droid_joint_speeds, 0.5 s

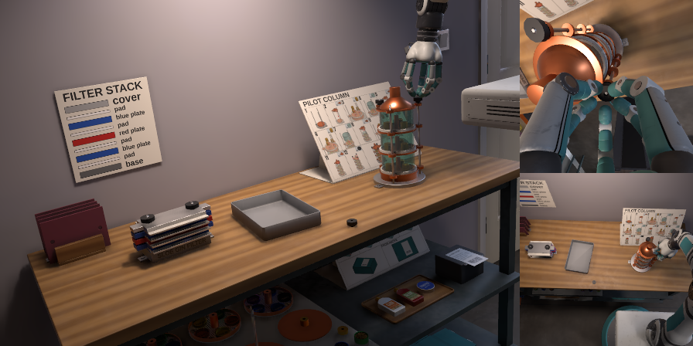R joints 11 14 121 15 43 140, 511 -45 272, 9 16 -98, -94 -30 -13, 23, tips 0 -21 145, 17 -6 145, 10 15 145, -13 15 145, -20 -7 146. Torso joints 797. Base. Camera -537 1117 515, 84 -47 -28, -51 -85 -12

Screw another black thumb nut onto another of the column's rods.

[-0.01, 0.00, -0.01, -0.03, 0.02, -1.93, 0.78, 0.000, -0.007, 0.003, 0.015, -0.004, 0.005, 0.009, 0.009, 0.004, -0.002, 0.008, 0.001, -0.006, -0.002, 0.000, 0.000, 0.000, 0.000, 0.000]
